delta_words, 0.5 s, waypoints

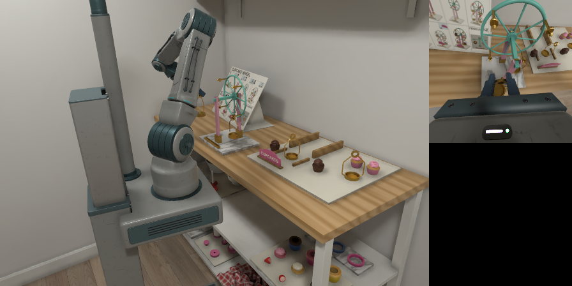R -79 356 1406, 68 71 20, 45 -18 -87, 24. Base. Camera 1464, -2 39 92, 100 5 0

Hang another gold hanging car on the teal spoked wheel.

R right 52 down 74 away 54 tipaway 3 ccw 1 tipright 3 close 24 B500500500
